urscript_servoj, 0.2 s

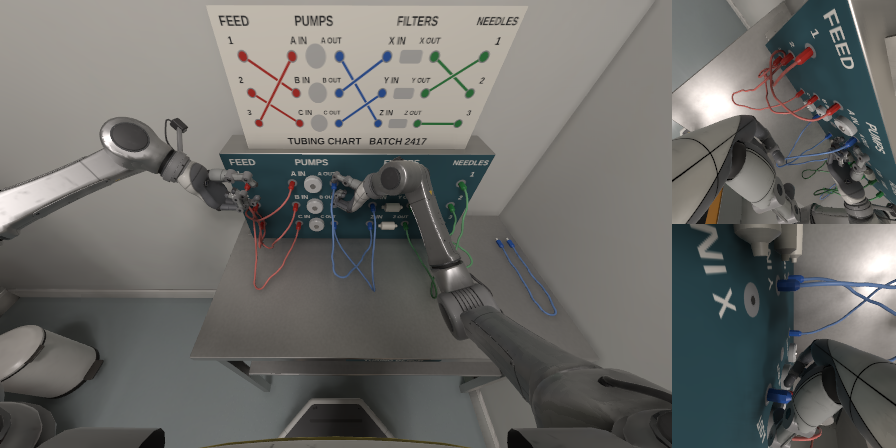R joints 37 13 -8 94 -132 82 -22, 692 12 270, 59 81 -5, -8 0 -100, 18, tips 16 26 122, 17 75 124, 7 47 78, -11 44 71. L joints 46 75 -42 102 -59 64 -66, 552 184 360, 0 -99 -13, -12 -13 99, 17, tips 16 -27 122, 17 -74 123, 7 -47 80, -11 -43 72. Torso joints 786. Base. Head 0 46. Camera 136 2 686, 69 0 -72, 0 -100 0
servoj([0.6443, 0.2254, -0.1319, 1.6459, -2.2989, 1.4343, -0.3832]) # right
rq_move(210) # right
set_thumb([0.016, 0.026, 0.122]) # right
set_index([0.017, 0.075, 0.124]) # right
set_middle([0.007, 0.047, 0.078]) # right
set_ring([-0.011, 0.044, 0.071]) # right
servoj([0.7963, 1.3049, -0.7268, 1.7889, -1.0228, 1.1223, -1.1577]) # left
rq_move(213) # left
set_thumb([0.016, -0.027, 0.122]) # left
set_index([0.017, -0.074, 0.123]) # left
set_middle([0.007, -0.047, 0.080]) # left
set_ring([-0.011, -0.043, 0.072]) # left
set_torso([0.786])
set_base([0.000, 0.000, 0.0000])
set_head([0.0007, 0.8017])

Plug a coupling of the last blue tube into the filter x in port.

servoj([0.6441, 0.2254, -0.1319, 1.6478, -2.2990, 1.4350, -0.3820]) # right
rq_move(213) # right
set_thumb([0.016, 0.028, 0.123]) # right
set_index([0.017, 0.074, 0.123]) # right
set_middle([0.007, 0.047, 0.080]) # right
rq_move(214) # left
set_index([0.018, -0.074, 0.123]) # left
set_middle([0.007, -0.047, 0.081]) # left
